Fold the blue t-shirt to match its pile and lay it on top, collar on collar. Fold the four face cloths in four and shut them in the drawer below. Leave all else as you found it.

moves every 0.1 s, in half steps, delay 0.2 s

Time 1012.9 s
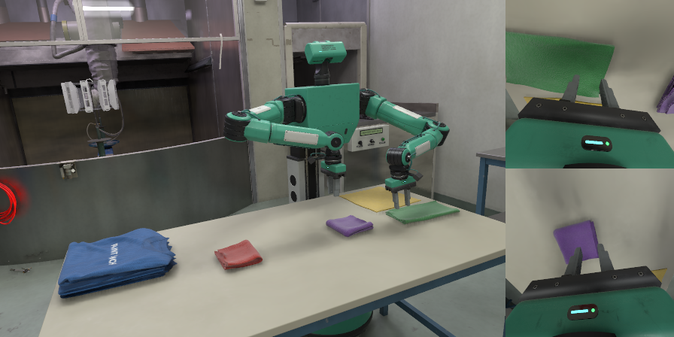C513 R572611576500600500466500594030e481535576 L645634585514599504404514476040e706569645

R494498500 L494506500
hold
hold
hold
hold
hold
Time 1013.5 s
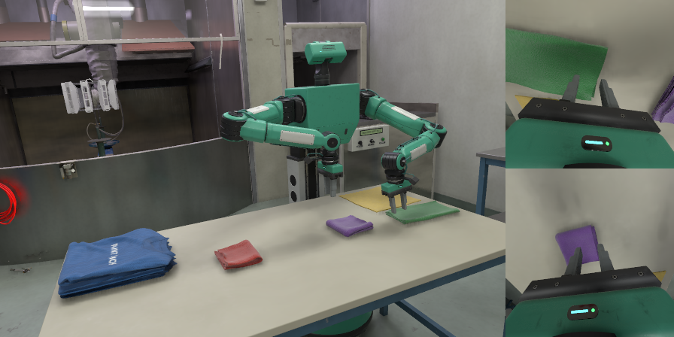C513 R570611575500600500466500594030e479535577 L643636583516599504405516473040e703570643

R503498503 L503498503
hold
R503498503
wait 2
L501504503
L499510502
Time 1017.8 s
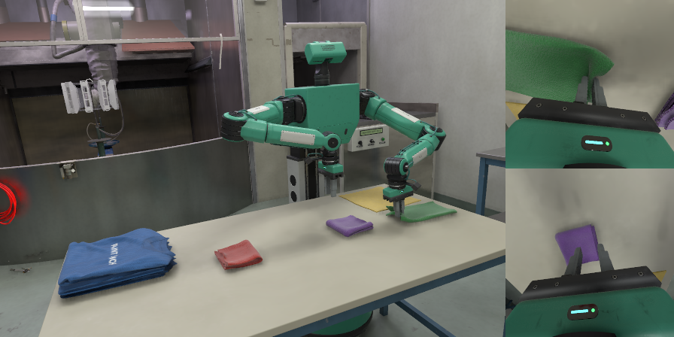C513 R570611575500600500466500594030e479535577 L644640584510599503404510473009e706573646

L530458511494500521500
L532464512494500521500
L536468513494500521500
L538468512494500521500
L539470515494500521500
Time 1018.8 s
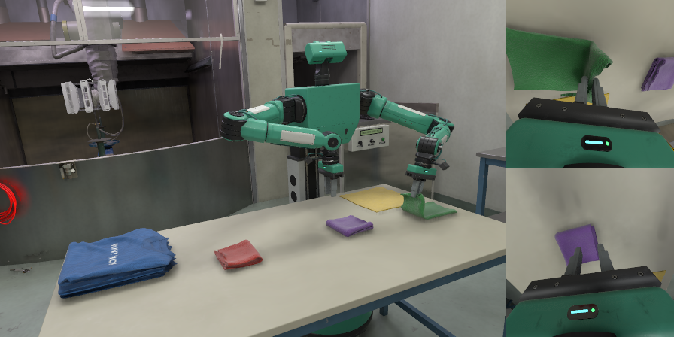C513 R570611575500600500466500594030e479535577 L663624590472596492408471474010e728569673

L544502514494500521500
L544504514494500521500
L543506516494500521500
L543508516494500521500e512504543
L542508514494498521500e509504538
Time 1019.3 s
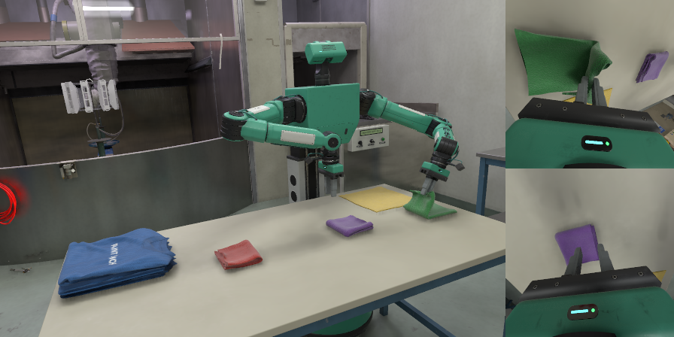C513 R571611575500600500466500594030e479535577 L675625594454588487415452476010e734571688

L539510515495498519500
L539516515495500519500
L537518514492500521500
L536524513494500521500
L534528513495500519500
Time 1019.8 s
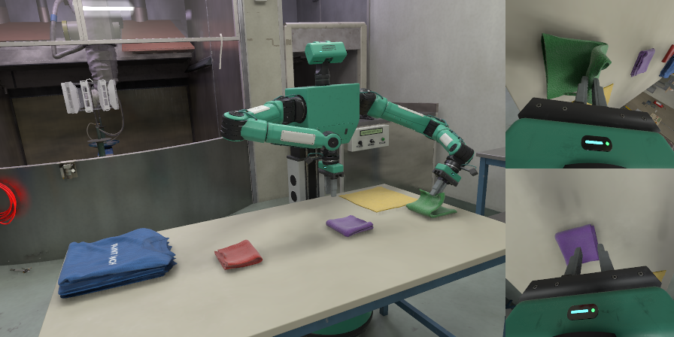C513 R571611575500600500466500594030e479535577 L686629597438576482426436479010e735573698

L530528511496500518500
L524524509495500513500
L517518506496500509500
L509512505497500507500
L503504503
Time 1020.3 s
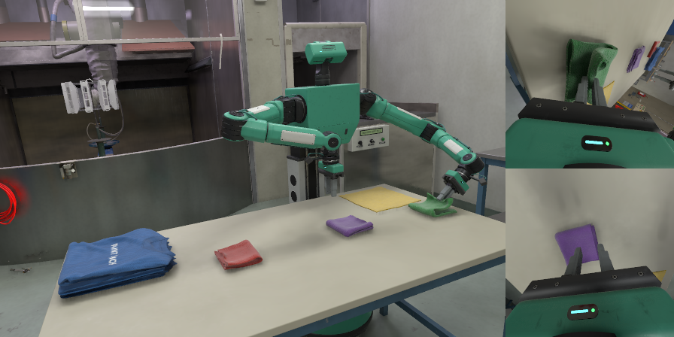C513 R571611575500600500466500594030e479535577 L694636599428566479437425482010e733578702

hold
hold
L499500502
hold
L499498502500500500521
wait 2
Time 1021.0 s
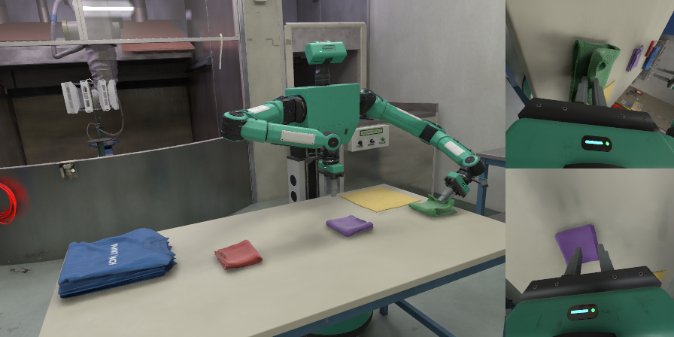C513 R571611575500600500466500594030e479535577 L694637600426564479438423483011e733579702

hold
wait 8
L497500501
hold
L497498501
hold
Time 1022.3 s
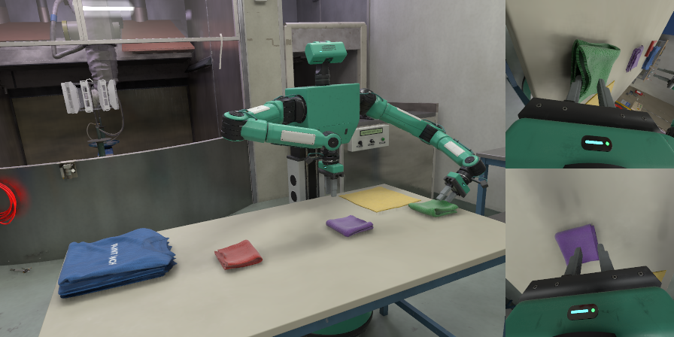C513 R571611575500600500466500594030e479535577 L694637600426564479438423483031e733579702

hold
R503498503 L507496505501500498500
R506500507 L516492508501500496500
R512500509 L528488511502500494500
R517500511 L536486512503500493500
R525502514 L536480512503500486500
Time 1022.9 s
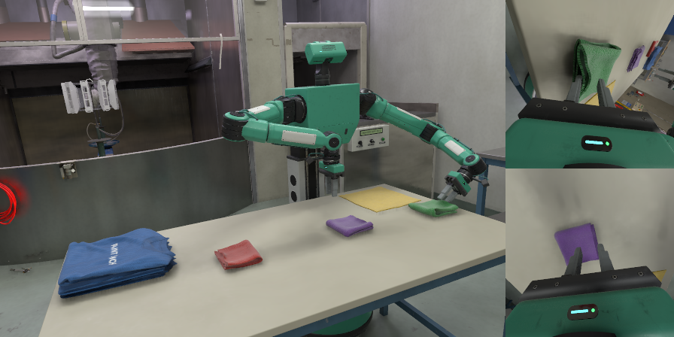C513 R572611576500600500466500594030e481535576 L697635601428566479436425482031e734577703

R528502517500498500500 L532476512505500481500e516466502
R528502517 L525474512506500479500
R526502516 L521474508507500477500
R526504516 L515474506507500475500
R528502517e534500483 L511474504507500477500
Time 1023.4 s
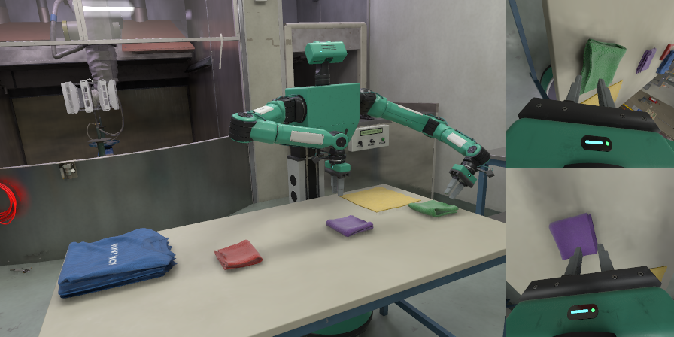C513 R580612580500600500465500594030e489537571 L706630603441579483424438478031e738569705

R528502517 L509478505507500477500
R529502515500498500500 L509480505507502477500
R529502515 L504482506503508480500
R528502517 L502482505501514481500
R526502516 L502482507500518483500
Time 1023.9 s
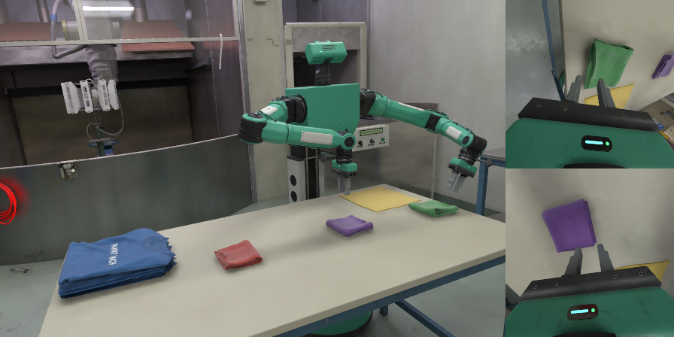C513 R588613584500600500464500593030e498538567 L708624604458590488413457477031e740564703

R526502516 L498484510499518485500
R528504517 L498484512499518485500
R528504517498498499500 L498484512499520485500
R526502516 L495484513499520485500
R527502514 L494486517497518484500
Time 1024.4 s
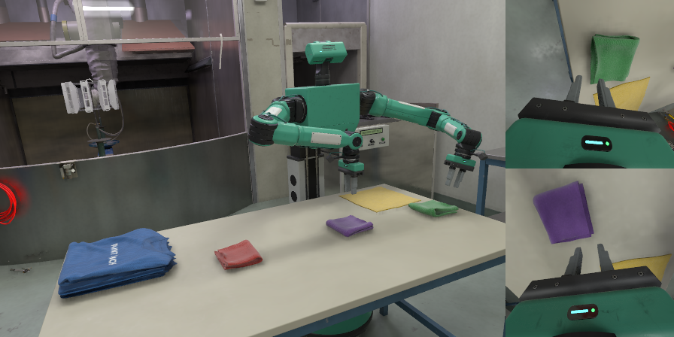C513 R596614588500600500464500593030e508540565 L709620607471596494405471493031e741560702

R529502515 L493488519497518484500
R528502517e535502492 L493488519499520485500
R526502516501498498500e534498494 L490488520499520485500
R526502516e532504495 L490490520499518485500
R524502516 L490492520499516487500
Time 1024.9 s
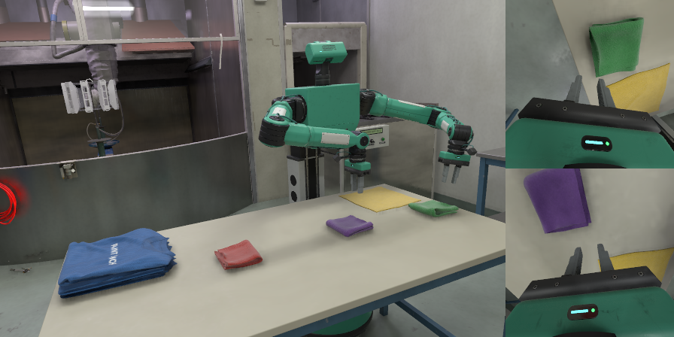C513 R603615592500600500463500593030e517541563 L707617611484599496402485511031e741558702

R519502512 L492494516500514489500
R514500509 L493496512501510492500
R509500505 L493496508500506496500
R503500503 L494496504499504497500
hold
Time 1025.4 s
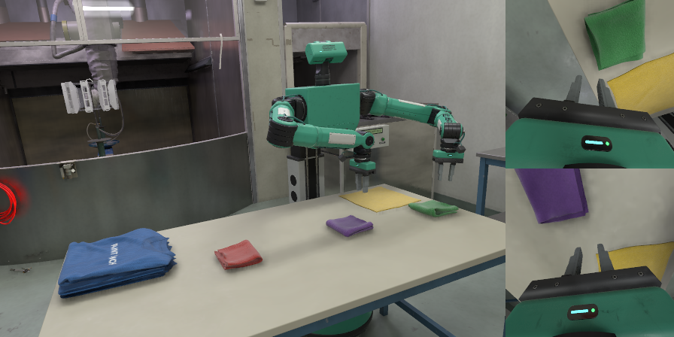C513 R609616595500600500463500593030e523542562 L705616615493600497403494522031e742557703

hold
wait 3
R496498500
hold
hold
hold
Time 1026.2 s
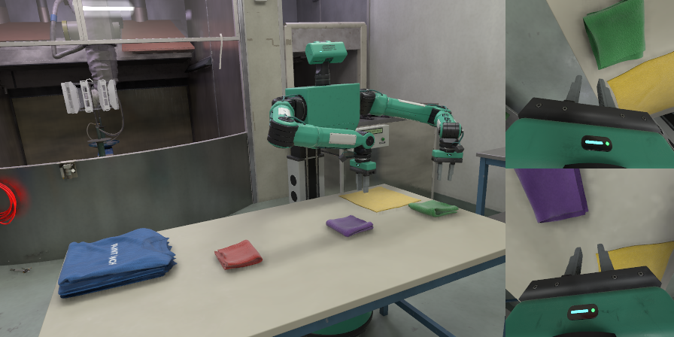C513 R608616595500600500463500593030e523542562 L705616615494600497403494523031e742557703

R501502503 L496502505500504500500
R504506506502500501500 L491504507500508500500
R509510510 L487508512502514501500e500498496
R515512512 L482512514503520499500
R520516514502498501500 L478514517501526498500
R521518517 L474518522500530500500
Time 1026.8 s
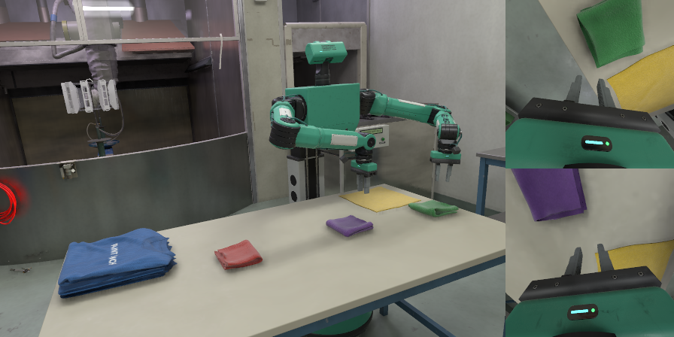C513 R611618596500600501463499593030e526544562 L703618617494600499406494533031e742556703

R523520517502500501500 L474518522502530501500
R523520517504500501500 L473518522502530501500
R523520517 L473518522502532501500
R523520519502500501500 L474520522503532499500
R523520517502500501500 L474518522503530499500
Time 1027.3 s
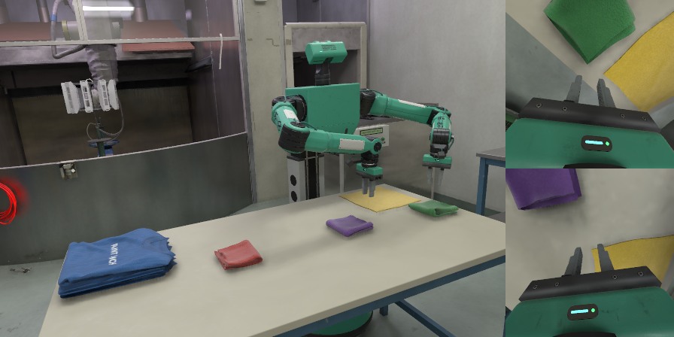C513 R618624601498600503462496592030e535549562 L696624622493600502419493558031e741558704

R523520517503498499500 L473518522502530501500
R523520517503498499500 L473520522502532501500
R521520517502500501500 L473520522500532500500
R523518517502500501500 L473518522500530500500
R523518517504500501500 L475518521503530499500
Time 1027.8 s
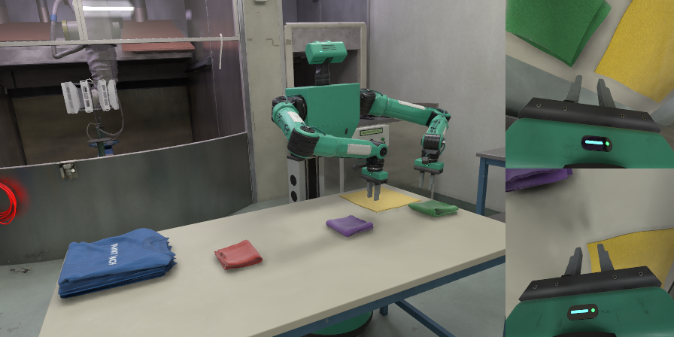C513 R624630605498600505462494592030e543554564 L690630628495600505439493579031e741561703

R520518514 L476516519503528499500
R515514512 L481512516502522501500e499500491
R511510511 L485508511500516500500
R506506507 L491504507500510500500
R503502503502498501500 L493502506500506500500
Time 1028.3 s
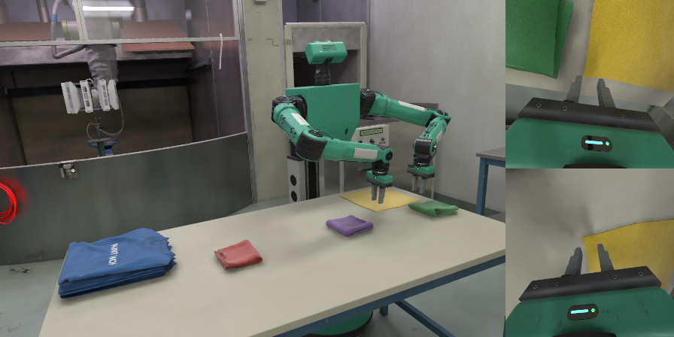C513 R630634609497600507462492592030e550558566 L685634632497600508459492591031e740562702

hold
R497498501501500498500
hold
hold
hold
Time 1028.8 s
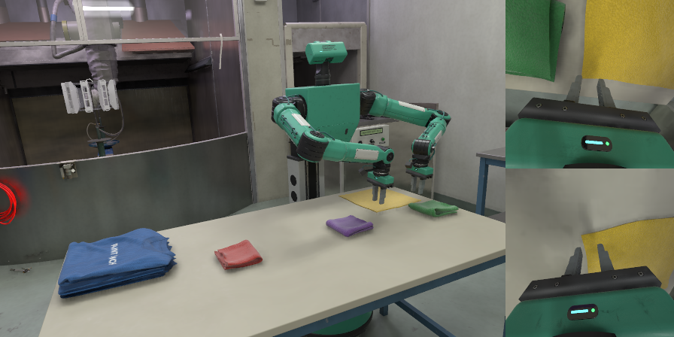C513 R630635609497600508461491592030e550558566 L684635633497600508461492592031e740562702

hold
L498498499
R498498499 L499498497 B499500500
R499498497 L497498497
R500498496 L497498497 B497501500
R500498494 L500498494 B496501500
R500498494 L503498493 B496501500
